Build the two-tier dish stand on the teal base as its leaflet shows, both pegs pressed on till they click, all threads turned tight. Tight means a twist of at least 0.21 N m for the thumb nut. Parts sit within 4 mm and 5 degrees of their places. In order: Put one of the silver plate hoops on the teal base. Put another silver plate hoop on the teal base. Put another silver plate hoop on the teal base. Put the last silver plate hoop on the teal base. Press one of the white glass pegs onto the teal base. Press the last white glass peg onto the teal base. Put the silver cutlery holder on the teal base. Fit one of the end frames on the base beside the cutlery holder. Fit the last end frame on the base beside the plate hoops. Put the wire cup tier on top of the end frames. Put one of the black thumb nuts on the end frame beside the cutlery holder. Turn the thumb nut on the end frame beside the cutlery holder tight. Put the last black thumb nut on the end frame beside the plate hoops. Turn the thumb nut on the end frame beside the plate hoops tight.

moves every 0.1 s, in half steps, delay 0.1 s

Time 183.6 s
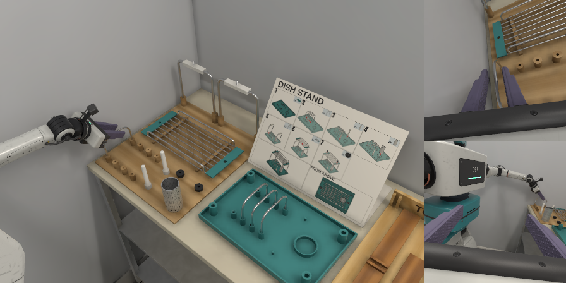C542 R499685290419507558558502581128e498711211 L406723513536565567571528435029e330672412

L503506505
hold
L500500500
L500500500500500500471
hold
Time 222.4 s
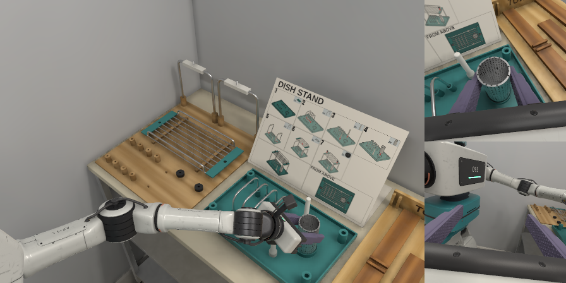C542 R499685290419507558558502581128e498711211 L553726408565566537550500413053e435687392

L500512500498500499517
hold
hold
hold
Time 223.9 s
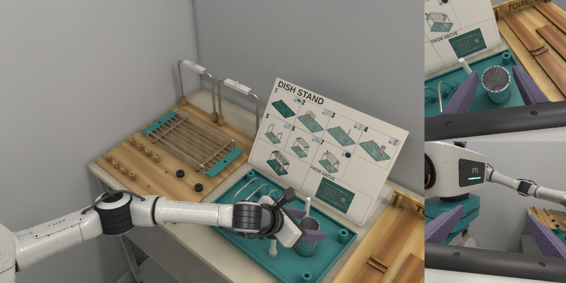C542 R499676290419507558558502581128e498702211 L553719408565566537550499413070e434679393

R500458500e500460500 L500460500e500460500
R500464500e498462499 L500466500e500462500
R500476500e494466498 L500476500e498468499
hold
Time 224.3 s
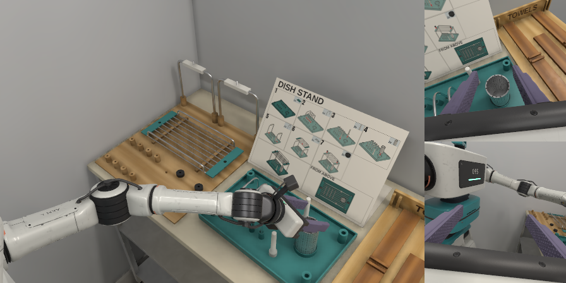C542 R499667290419507558558502581128e498693211 L553710408565566537550499413070e434670393

hold
L502502501
hold
hold
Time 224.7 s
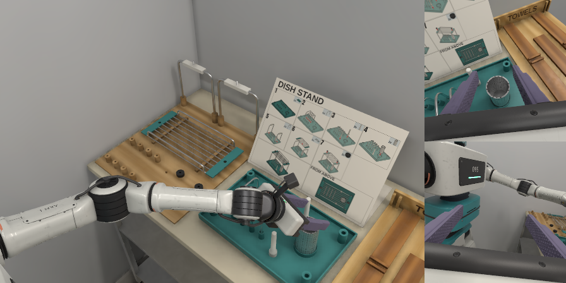C542 R499666290419507558558502581128e498691211 L553709408565566537550499413070e434668392

L488496511500500500460
R500500500 L473496525500498500460
L454494543500496500460
L440492558500494500500
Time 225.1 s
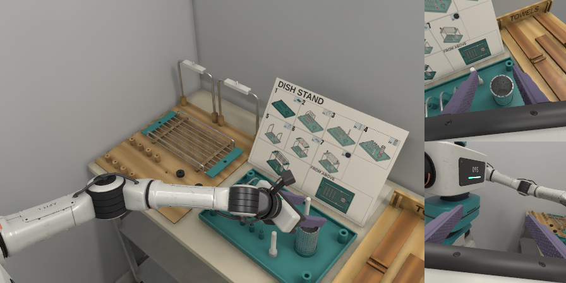C542 R499666290419507558558502581128e498691211 L550708410565566537550499414070e432668395

L430490569500492500466
L422490573500492500500
L422490575500490500500
L422492575502490501500
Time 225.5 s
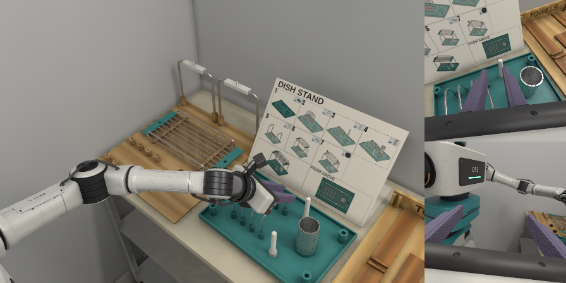C542 R499666290419507558558502581128e498691211 L535706425563565541555499416022e418670408

L422492573502488501500
L422492575500486500500
L422492575500486500500
L422492575500486500500
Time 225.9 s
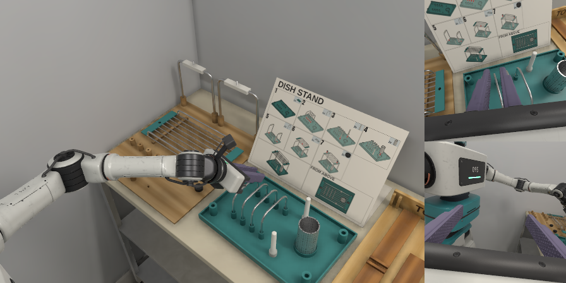C542 R499666290419507558558502581128e498691211 L517704441560565547562500422019e403670417

L422494575500488500500e433488524
L422496575502488501500
L422498575502488501500
L422500575500488500500
